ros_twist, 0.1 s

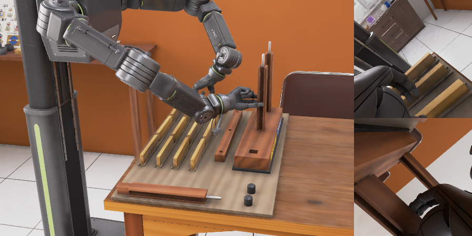R 631 22 919, 100 9 4, -9 100 1, 24, tips 13 19 104, 20 55 105, 6 56 106, -8 36 47, -18 35 42. L 400 196 836, 0 0 -100, 100 3 0, 30, tips 13 -18 104, 20 -60 105, 5 -61 105, -8 -34 56, -18 -33 50. Base. Camera 828 -1475 1479, -28 88 -38, 96 29 -3

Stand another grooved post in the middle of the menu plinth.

right_twist: {linear: {x: 0.000, y: 0.000, z: 0.000}, angular: {x: 0.00, y: 0.00, z: 0.00}}
right_gripper: {position: 0.009}
right_thumb: {thumb_x: 0.000, thumb_y: 0.000, thumb_z: 0.000}
right_index: {index_x: 0.000, index_y: 0.000, index_z: 0.000}
right_middle: {middle_x: 0.000, middle_y: 0.000, middle_z: 0.000}
right_ring: {ring_x: 0.000, ring_y: 0.000, ring_z: 0.000}
right_little: {little_x: 0.000, little_y: 0.000, little_z: 0.000}
left_twist: {linear: {x: 0.000, y: 0.000, z: 0.000}, angular: {x: 0.00, y: 0.00, z: 0.00}}
left_gripper: {position: 0.030}
left_thumb: {thumb_x: 0.000, thumb_y: 0.000, thumb_z: 0.000}
left_index: {index_x: 0.000, index_y: 0.000, index_z: 0.000}
left_middle: {middle_x: 0.000, middle_y: 0.000, middle_z: 0.000}
left_ring: {ring_x: 0.000, ring_y: 0.000, ring_z: 0.000}
left_little: {little_x: 0.000, little_y: 0.000, little_z: 0.000}
cmd_vel: {linear: {x: 0.000, y: 0.000}, angular: {z: 0.00}}
